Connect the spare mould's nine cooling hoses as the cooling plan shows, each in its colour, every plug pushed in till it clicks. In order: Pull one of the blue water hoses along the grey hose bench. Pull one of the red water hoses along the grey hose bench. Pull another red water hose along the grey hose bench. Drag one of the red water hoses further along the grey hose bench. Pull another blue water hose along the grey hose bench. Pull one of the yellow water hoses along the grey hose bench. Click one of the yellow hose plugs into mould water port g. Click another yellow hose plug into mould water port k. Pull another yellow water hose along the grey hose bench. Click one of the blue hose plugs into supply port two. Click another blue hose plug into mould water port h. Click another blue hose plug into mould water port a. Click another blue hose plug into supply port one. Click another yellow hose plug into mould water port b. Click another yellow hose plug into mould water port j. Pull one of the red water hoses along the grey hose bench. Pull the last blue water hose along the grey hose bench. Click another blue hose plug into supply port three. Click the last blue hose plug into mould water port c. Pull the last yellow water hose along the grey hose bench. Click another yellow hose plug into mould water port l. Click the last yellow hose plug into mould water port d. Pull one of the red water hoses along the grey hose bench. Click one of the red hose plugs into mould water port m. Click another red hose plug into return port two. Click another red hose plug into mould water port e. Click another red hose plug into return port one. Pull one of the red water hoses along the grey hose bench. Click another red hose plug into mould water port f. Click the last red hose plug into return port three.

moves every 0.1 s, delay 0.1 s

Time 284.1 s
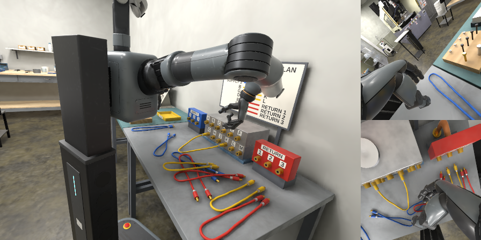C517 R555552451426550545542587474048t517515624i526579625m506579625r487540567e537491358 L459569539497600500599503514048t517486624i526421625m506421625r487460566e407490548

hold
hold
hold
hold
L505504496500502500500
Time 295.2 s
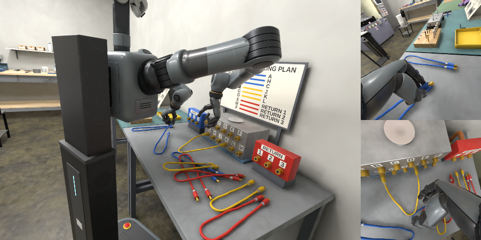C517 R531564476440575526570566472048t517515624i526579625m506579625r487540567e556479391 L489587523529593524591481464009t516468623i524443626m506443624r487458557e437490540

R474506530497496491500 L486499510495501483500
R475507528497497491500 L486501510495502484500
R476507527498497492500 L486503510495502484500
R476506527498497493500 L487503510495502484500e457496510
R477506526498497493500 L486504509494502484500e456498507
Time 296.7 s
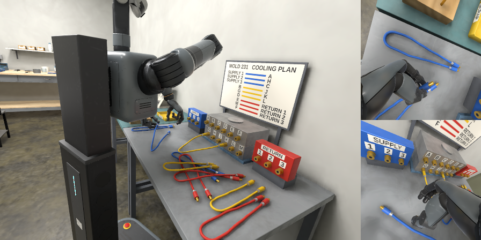C517 R491583516486599506598515486048t517515624i526579625m506579625r487540567e523480473 L463594526594534502534408482009t516468623i524443626m506443624r487458557e367496539

R490529509499494486500 L477506477493497498500e474508486
R494522505500495489500 L485506485495498500500e485506491
R498514502500497493500 L493505493496499501500e493505495
R500507500 L498503498e498501499
hold
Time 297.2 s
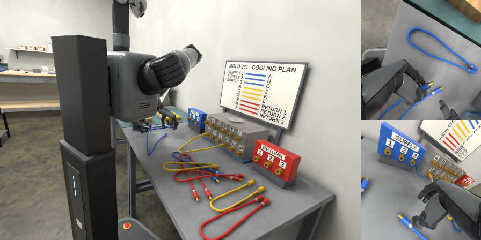C517 R488595520505600504600495494048t517515624i526579625m506579625r487540567e510488481 L455597518595531503531405494009t516468623i524443626m506443624r487458557e359499534

hold
hold
R496503501500502500500t500504500i500497500m500496499
R492509501500505500500t500509500i499491500m500491499
R488515501500509500500t500504500i500498500m500498500
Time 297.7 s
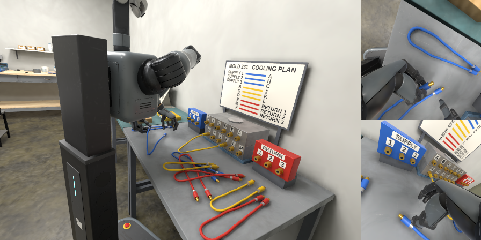C517 R487596520505600505600495492044t517516624i526577625m506577625r487540567e508490481 L455597518595531503531405494009t516468623i524443626m506443624r487458557e359498534

R485520501500511500500t501514498i500494499m500494499r500500498
R488520501500508500500t500502500i500496500m500497500r500500499
R494518500500504500500t500503500i500495500m500495500r500500501e495521503
R498515500i500499500m500499500r500500501e501519501
R500512499t501514497i500494498m500494498r500500499e502514500
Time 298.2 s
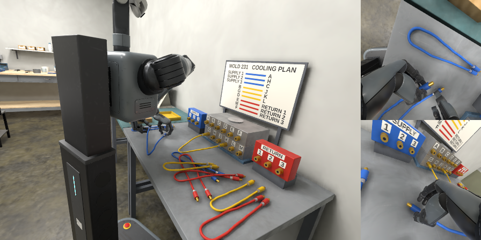C517 R481606520506600503598495478028t517525623i526569625m506570624r487540567e504503484 L455598518595531503531405494009t516468623i524443626m506443624r487458557e359498534

R500507499t499500500i500498500m500498500r500500499e501507500
Rt500505499i500497500m500498500e500505500 L500501500
Rt501512497i499494499m500494499r500500498
Rt501517495i499490497m500491497r500500497
Rt499496502i500500501m500500501r500500501
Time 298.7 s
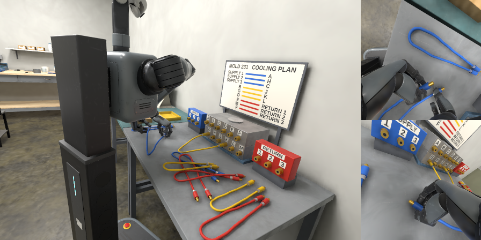C517 R481607520505600504598496478013t518534621i525564624m506564623r487540565e505504483 L455598518595531503531405494009t516468623i524443626m506443624r487458557e359499534

Rt500497502i500500501m500501501
Rt501509497i500494498m500495498r500500501e503507499
Rt502522491i499486495m500487494r500500497
Rt503526489i499485495m500486494
Rt503526489i499485495m500487495r500500497
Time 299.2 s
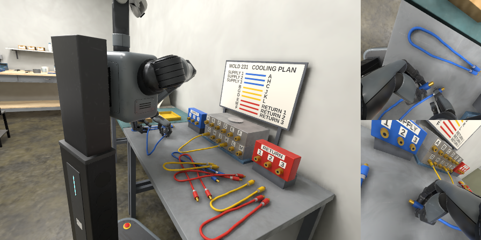C517 R481608520505600504598496478010t518536621i525563624m506562623r487540564e506505483 L455598518595531503531405494009t516468623i524443626m506443624r487458557e359499534

Ri499484495r500500497e503507499
Ri499484494m500487494
R502503500500500500500t503526488m500487494r500500497
R502499499501500499500
R501492499503500499500r500501497
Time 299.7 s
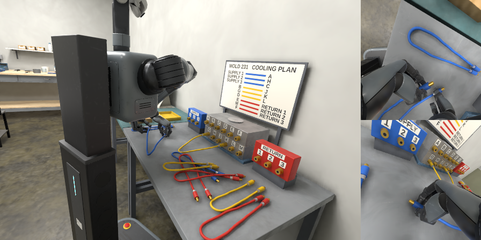C517 R481607520505600505598496478010t517536621i525562624m506561623r487540560e507506483 L455598518595531503531405494009t516468623i524443626m506443624r487458557e359499534

R500480499505500498500
R500473499507500498500
R500476499506500498500r500501499
R500484499504500499500
R500493500
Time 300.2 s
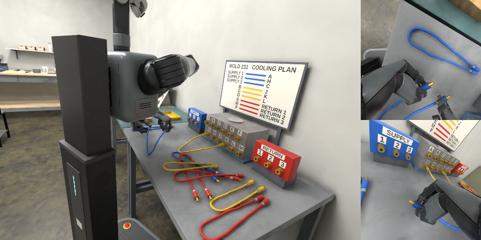C517 R481597520508599515597495478010t517536621i525562624m506561623r487542557e509496482 L455598518595531503531405494009t516468623i524443626m506443624r487458557e359499534

hold
R500500500
hold
R500499499
R500493499502500499500
R501486499505500498500 L500499500
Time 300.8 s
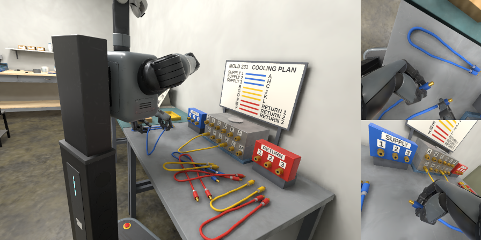C517 R481596520508598516597495478010t517536621i525562624m506561623r487542557e509495482 L455598518595531503531405494009t516468623i524443626m506443624r487458557e359499534

R504475496510501497500 L501497503499501500500
R507467493513503497500 L503493508499502499500e496494496
R510466489513506497500 L506487515498502499500e496488495
R513469487512508497500 L508483520497503499500e498484495
R515476487510509498500 L509482522498503498500e499484496
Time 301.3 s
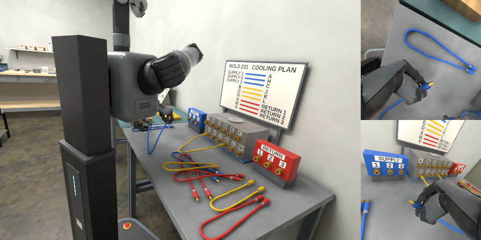C517 R485580517514593535596497471010t517536621i525562624m506561623r487542557e513481477 L456593523595531499531405496009t516468623i524443626m506443624r487458557e358493532

R515483488506509498500 L509483521498503498500e497489495
R514487488504508499500t504527488i499484494m500488495r500501500 L508484520e493496493
R514488487504509499500 L508482521500502498500e491499492
R517489485504511499500 L512472520503503497500e490497491
R520491484504512500500 L517463520507504497500
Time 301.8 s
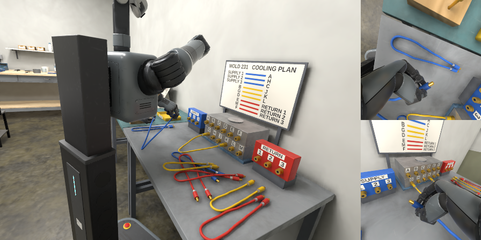C517 R494571510522587543589500455009t517536622i525563624m506562624r486543557e520475472 L460583535596528495528404496009t516468623i524443626m506443624r487458557e355490529

R524493482503514501500 L519460520509504497500
R527496480501516501500 L521459521511503497500
R530499480500516502500 L523461520512503497500
R531503480500517503500 L524464517512504498500
R533507481499517505500 L526469513511505499500
